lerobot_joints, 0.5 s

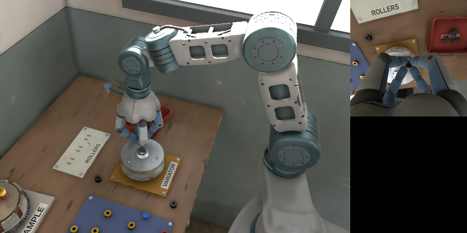R joints 65 -80 18 99 0 63 149, 504 -48 94, 0 0 -100, -69 -73 0, 17, tips 0 -18 156, 18 0 156, 0 18 157, -18 0 156. Torso joints 485. Camera 130 449 764, 34 -64 -69, -86 -52 5
{"j1.pos": 64.9, "j2.pos": -80.2, "j3.pos": 18.1, "j4.pos": 99.2, "j5.pos": -0.3, "j6.pos": 62.7, "j7.pos": 149.0, "grip.pos": 10, "thumb_x.pos": 0.0, "thumb_y.pos": -18.0, "thumb_z.pos": 155.9, "index_x.pos": 17.9, "index_y.pos": 0.0, "index_z.pos": 156.3, "middle_x.pos": 0.0, "middle_y.pos": 17.6, "middle_z.pos": 156.5, "ring_x.pos": -17.8, "ring_y.pos": 0.0, "ring_z.pos": 156.0, "t1.pos": 485.3}

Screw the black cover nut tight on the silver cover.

{"j1.pos": 65.0, "j2.pos": -80.4, "j3.pos": 18.1, "j4.pos": 99.0, "j5.pos": 0.0, "j6.pos": 62.9, "j7.pos": 87.8, "grip.pos": 14, "thumb_x.pos": 0.0, "thumb_y.pos": -20.2, "thumb_z.pos": 156.9, "index_x.pos": 20.1, "index_y.pos": 0.0, "index_z.pos": 157.3, "middle_x.pos": 0.0, "middle_y.pos": 20.8, "middle_z.pos": 157.5, "ring_x.pos": -20.8, "ring_y.pos": 0.0, "ring_z.pos": 157.1, "t1.pos": 485.1}
